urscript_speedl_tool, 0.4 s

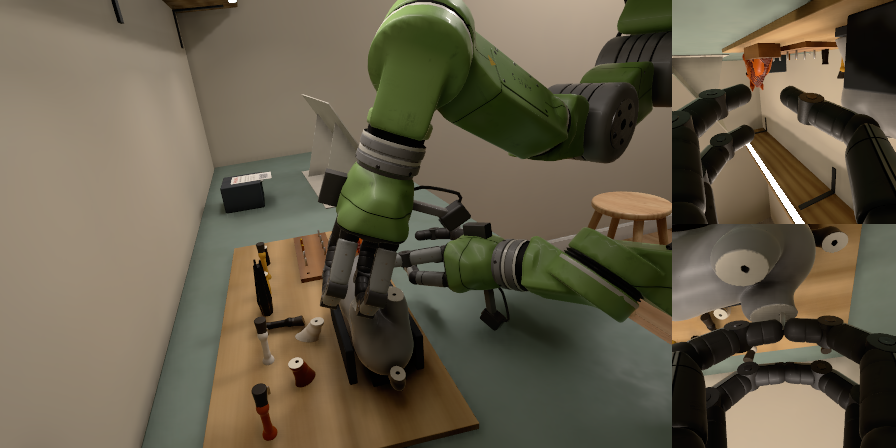R -20 236 355, -36 93 0, 0 0 -100, 0, tips 18 -7 130, 18 8 129, -18 5 129, -18 -5 129. L 79 279 526, -63 22 74, -77 -7 -63, 21, tips 18 4 145, 18 -33 147, -18 -33 146, -18 106 126. Base. Camera 359, -5 38 92, 99 12 0

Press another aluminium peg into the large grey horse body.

speedl(in_tool([0.007, -0.002, 0.017, 0.00, 0.00, 0.00]), a=5) # right
rq_move(255) # right
set_thumb([0.000, 0.000, 0.000]) # right
set_index([0.000, 0.000, 0.000]) # right
set_middle([0.000, 0.000, 0.000]) # right
set_ring([0.000, 0.000, 0.000]) # right
speedl(in_tool([0.000, 0.000, 0.000, 0.00, 0.00, 0.00]), a=5) # left
rq_move(211) # left
set_thumb([0.000, 0.000, 0.000]) # left
set_index([0.000, 0.000, 0.000]) # left
set_middle([0.000, 0.000, 0.000]) # left
set_ring([0.000, 0.000, 0.000]) # left
set_base([0.000, 0.000, 0.000])
